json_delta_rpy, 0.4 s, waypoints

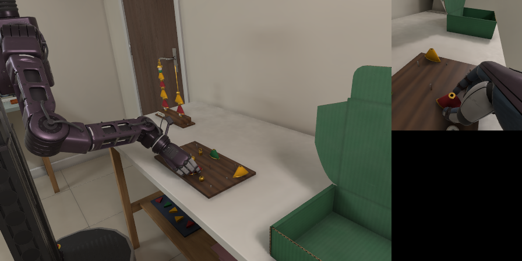R 437 -435 27, 57 3 -82, 6 -100 0, 14, tips 13 20 105, 13 58 105, 5 36 62, -8 33 56, -18 33 50. Base. Camera 110 -1112 458, 42 83 -38, 87 -48 -9

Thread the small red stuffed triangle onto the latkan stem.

{"arm": {"position": {"x": 0.0, "y": 0.1, "z": 0.0}, "grip": 0.00, "thumb": {"thumb_x": -0.7, "thumb_y": 3.8, "thumb_z": 0.1}, "index": {"index_x": 1.1, "index_y": -9.6, "index_z": 0.1}, "middle": {"middle_x": 0.0, "middle_y": 0.0, "middle_z": 0.1}, "ring": {"ring_x": 0.0, "ring_y": -0.1, "ring_z": 0.0}, "little": {"little_x": 0.1, "little_y": 0.0, "little_z": 0.1}}, "base": {"forward": 0.0, "left": 0.2, "turn_left": 0.0}}
